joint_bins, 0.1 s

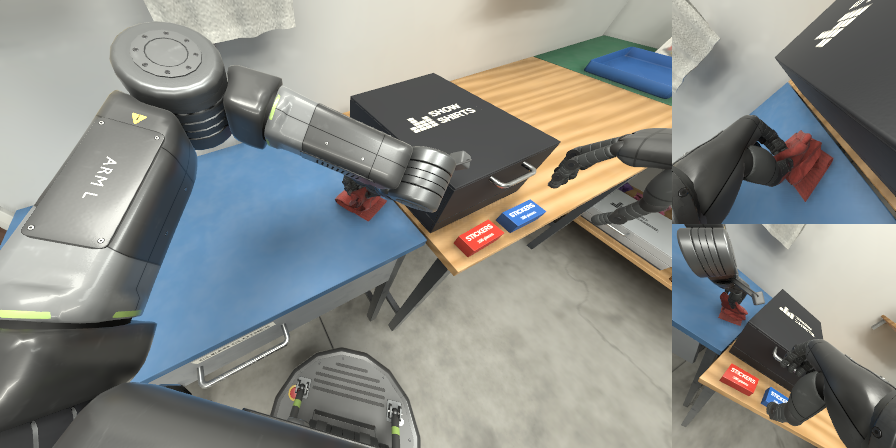R joints 99 84 -67 121 102 -63 1, 437 -286 344, 13 11 -98, 77 62 17, 57, tips 15 11 124, 21 83 125, 4 83 125, -13 83 122, -28 85 109. L joints 115 7 -110 103 64 -102 130, 512 30 222, 18 14 -97, -78 -58 -23, 2, tips 15 -41 123, 17 -60 126, 4 -56 125, -13 -51 122, -27 -53 109. Torso joints 190. Base. Head 12 46. Camera 146 14 604, 56 15 -82, 21 -98 -3

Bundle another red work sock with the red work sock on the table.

128 128 128 128 128 128 128 151 128 128 128 128 128 128 128 128 128 128 128 128 128 128 128 128 128 129 128 129 128 128 0 127 138 133 128 121 131 128 123 129 128 123 128 128 124 128 128 128 128 128 128 128
